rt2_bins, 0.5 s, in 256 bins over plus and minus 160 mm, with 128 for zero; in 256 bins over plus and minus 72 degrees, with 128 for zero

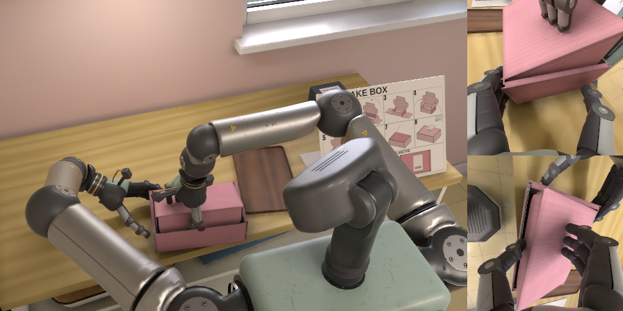R 507 158 972, 27 8 -96, 94 21 28, 61, tips 0 -41 145, 23 41 146, 0 38 147, -23 35 146. L 582 236 906, -36 -77 -53, -91 42 0, 123, tips 0 71 145, 23 -69 147, 0 -70 146, -23 -69 146. Base. Camera -329 332 1920, 70 -25 -67, -31 -95 3

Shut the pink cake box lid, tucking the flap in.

0 115 127 123 127 140 127 84 128 121 128 128 137 128 128 135 128 128 135 128 128 128 128 128 128 128 5 128 128 128 128 128 128 128 128 128 128 128 128 128 128 128
